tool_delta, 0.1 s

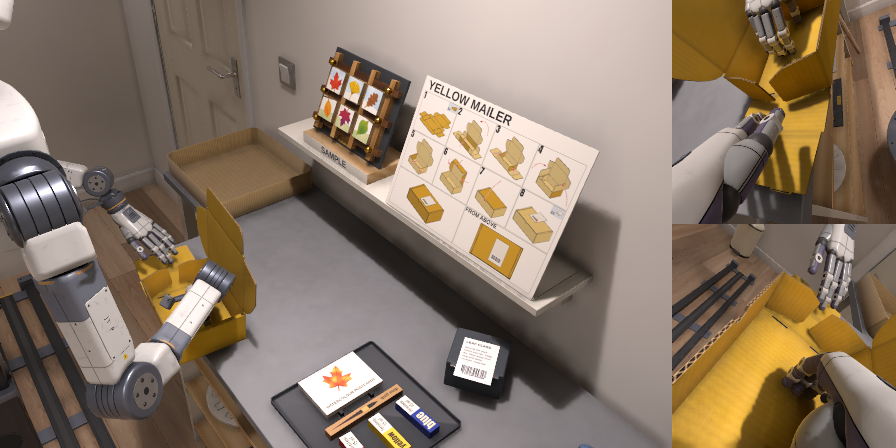R -328 1063 1101, 1 100 2, -51 -1 86, 82, tips 14 -4 124, 21 95 125, 4 92 124, -13 95 121, -28 95 107. L -540 1046 1331, -9 100 1, -93 -9 37, 25, tips 55 -104 74, 27 -143 97, 4 -144 111, -18 -144 97, -40 -123 85. Base. Camera 1899, 0 58 81, 100 1 0

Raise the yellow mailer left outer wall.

R500498512501501500485t502507501i500500501m498505503r500500500l500501500 L487493482485502514504t501500500i500500500m500492492r500500500l500499499 B500500500
